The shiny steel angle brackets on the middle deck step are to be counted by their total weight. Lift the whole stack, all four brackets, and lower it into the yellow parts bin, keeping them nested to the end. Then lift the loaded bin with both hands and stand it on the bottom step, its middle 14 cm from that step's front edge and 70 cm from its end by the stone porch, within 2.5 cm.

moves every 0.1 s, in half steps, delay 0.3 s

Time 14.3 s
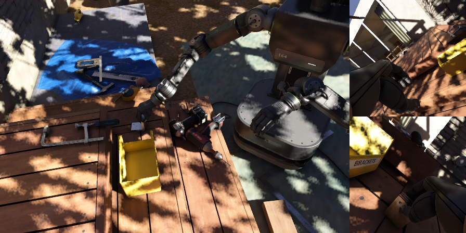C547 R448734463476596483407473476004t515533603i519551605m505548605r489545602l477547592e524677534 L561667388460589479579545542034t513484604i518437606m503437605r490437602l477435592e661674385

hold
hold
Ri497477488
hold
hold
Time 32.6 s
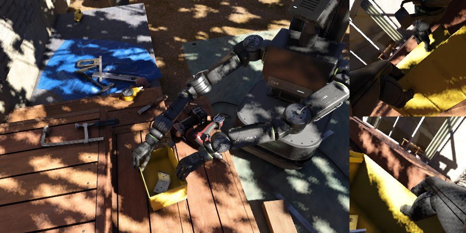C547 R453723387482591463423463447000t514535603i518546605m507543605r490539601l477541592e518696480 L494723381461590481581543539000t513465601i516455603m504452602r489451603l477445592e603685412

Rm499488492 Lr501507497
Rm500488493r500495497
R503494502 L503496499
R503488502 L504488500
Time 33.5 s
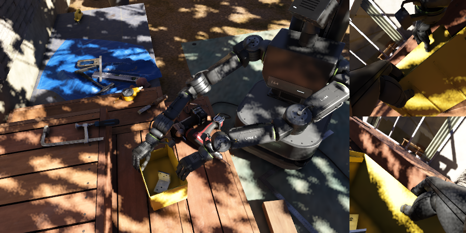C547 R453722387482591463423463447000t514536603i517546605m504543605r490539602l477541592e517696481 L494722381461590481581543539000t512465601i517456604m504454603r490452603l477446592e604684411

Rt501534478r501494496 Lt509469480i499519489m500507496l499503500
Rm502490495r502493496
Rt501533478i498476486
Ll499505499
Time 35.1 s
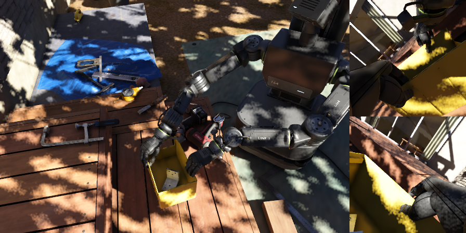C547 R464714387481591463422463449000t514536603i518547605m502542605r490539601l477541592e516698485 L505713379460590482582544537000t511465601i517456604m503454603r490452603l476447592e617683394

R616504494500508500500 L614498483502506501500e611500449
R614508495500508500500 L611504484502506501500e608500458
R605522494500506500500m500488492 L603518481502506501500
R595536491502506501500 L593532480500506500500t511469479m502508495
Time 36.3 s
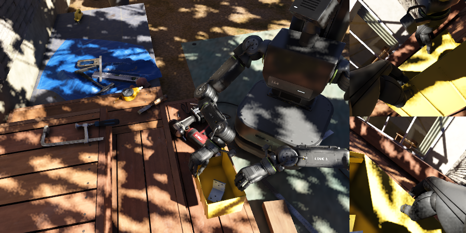C547 R510731382477591466416464459000t514536603i518547605m503542605r489539601l477541592e528714481 L550729370459590487586543527000t512465602i518456604m505454603r490452603l477447592e662691377

R506570499t498532480 L506568499
R502556501 L503554499
R502542501 L500538500
R499532502 L500528500
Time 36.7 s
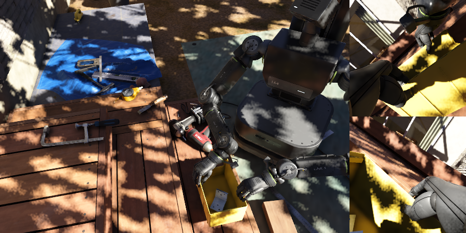C547 R513749381476591466416463460000t514536603i518547605m503542605r489539601l477541592e534720481 L553746368459590488586543526000t512465602i518456604m505454603r490452603l477447592e664702380

R499522502 L500518500t511469479i499520488r500506497l498505499
R499512502 L500510500
R499508502500500500500 L500504500
hold
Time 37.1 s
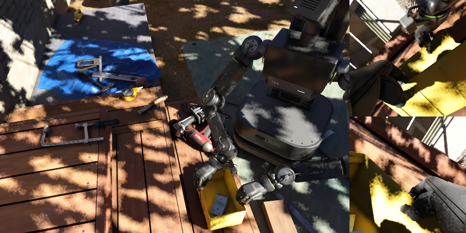C547 R514756381476591466416463460000t514536603i518547605m503542605r489539601l477541592e535722481 L553753368459590488586543526000t512465602i518456604m505454603r490452603l477447592e664705382

hold
hold
R499506502t499525486i498480490m502491495r501496498 L499500502t509476487i499515492m500507496r501504498l500503500
Rt498509496i499493497m501497498r500498499 Lt503491497i500505498m500502499r500501499l500501500
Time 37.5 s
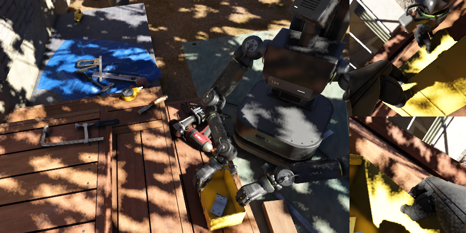C547 R514757381477591466416464460000t514536603i518547605m503542605r489539601l477541592e536722481 L553755368458590488586543526000t512465602i517456604m505454603r489452603l476447592e663706382

Rt500499500i500501500m499500500r500501500l500501500 Lt500501500i499500500m500499500r500499500l500499500
Rt499499500i500501500m497500500r500501500l500502500 Lt500501500i499499500m500499500r500499500l499499500
Rt499498500i500501500m499501500r500502500l500503500 Lt501501500i500498500m500498500r500498500l499498500
Rt499498500i500501499m499502499r500502500l500503500 L500502500t501501500i500498500m500497500r500497500l500498500
R497504501t499494500i500505499m499507499r500507500l499506500 Lt501505500i500493500m500494500r500493500l500495499
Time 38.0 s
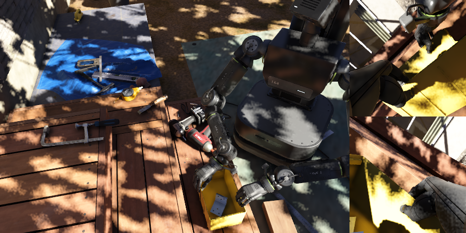C547 R514757381476591466416463460000t514535603i518548606m504544605r489540601l477541592e536722481 L553755368458590488586544526000t511466602i517456604m505453604r489451603l476446593e663706383

Rt499486501i500511500m500513500r499516501l500515500 Lt502512501i500488501m499490501r500491499l501493499
Rt499486501i500511500m501513501r500514500l500513500 Lt502514502i500489501r500492499
Rt499491501i500505500l500509500 L500500500t501508502
Rr501505500l500506500 Lt500503501i500497500m499498501
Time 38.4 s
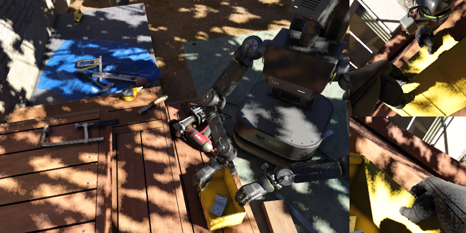C547 R514757381476591466416463460004t514532603i518551605m502547605r489543601l477545592e536723481 L553755368458590487586544526006t511470602i517452604m505450604r489448603l476443592e663707383

hold
R500498500 Lm500499500l500501500
R500490500r500501500 L500492500m500499500
R500478500 L502478501
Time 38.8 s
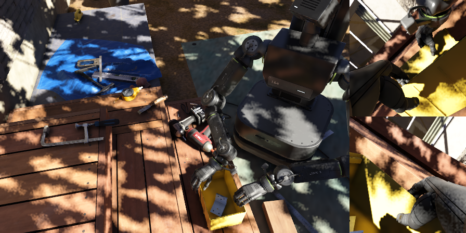C547 R513757381476591466416463460028t512519605i518560605m503559606r489558602l476560592e536723481 L553755368458590487586544526027t513481604i517441605m504441605r489440602l477438592e663707383

R501458503500498500500 L504456500
R500440507500496500500t500498500i500503500m500503500r500503500l500503500e474480508 L511438502t500503500i500497500m500497500r501497500l500497500
R501424517500488500500t500492500i500508500m500508500r500509500l500508500e461474521 L528424503t500509500i500491500m500491500r501492500l500492500
R503418525500480500500t500487500i500513500m500513500r500513500l500513500 L547418503t500514500i500486500m500486500r500487500l500489500
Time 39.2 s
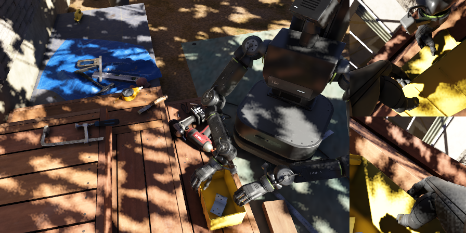C547 R513756381476591466416463460028t512519605i518560605m503560606r489560602l477562592e535722481 L553753368458590487586544526028t513481604i517441605m503440605r489440602l477438592e664706382

R505416538500470500500t500487500i500513500m500513500r500513500l501510499 L566416503t500513500i500487500m500488500r500487500l500488499e569436476
R504418547500464500500t500491500l501505499 L578420503r500492500e579436483
R505422550500464500500l500503499 L583424506m500497500e582436489
R504430547500466500500 L578432506
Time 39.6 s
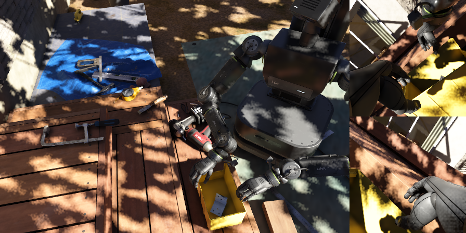C547 R514745383478591465418463455043t512512605i518567605m503567606r489568602l476570592e530719484 L557742368458590487586544526044t513489605i517432605m503432605r490432602l477431592e669699379

R503446537500472500500 L562448506
R503462525500478500500 L545464504
R501478514 L527480502
hold
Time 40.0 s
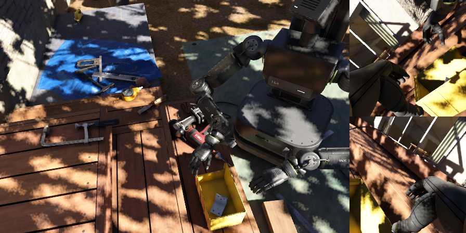C547 R515731390485591461429463440060t512503605i518576605m503576606r489576602l477576591e522713495 L570728369458590487586544526060t513497604i517425605m503425605r490424602l477423591e682690377

R501498503
hold
hold
hold
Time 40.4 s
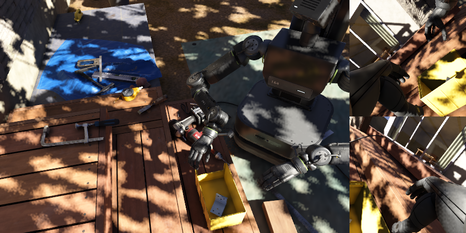C547 R515726394489591460435463434060t512503605i518576605m503576606r489576602l476578591e518710500 L575724369458590487586544526060t513497604i517424605m503425605r490424602l477423591e688686377

hold
R497502501
hold
hold
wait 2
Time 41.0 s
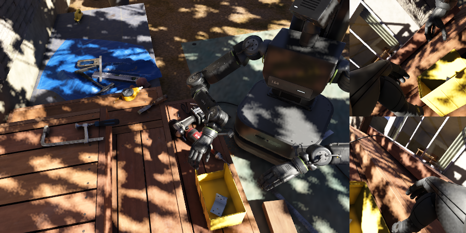C547 R515726394489591460435463434060t512503605i518576605m503576606r489576602l476578591e518710500 L575723369458590487586544526060t513497604i517424605m503425605r490424602l477423591e688686377

hold
hold
hold
hold
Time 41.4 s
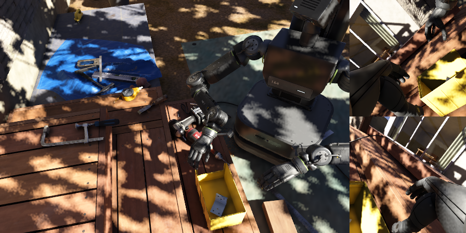C547 R515726394489591460435463434060t512503605i518576605m503576606r489576602l476578591e518710500 L575724369458590487586544526060t513497604i517424605m503425605r490424602l477423591e688686377

hold
hold
hold
hold
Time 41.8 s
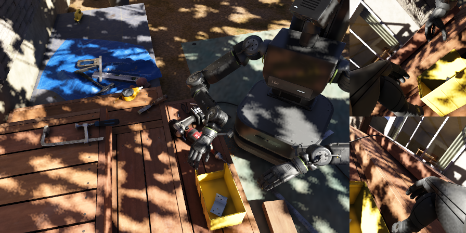C547 R515726394489591460435463434060t512503605i518576605m503576606r489576602l476578591e518710500 L575724369458590487586544526060t513497604i517424605m503425605r490424602l477423591e688686377

done
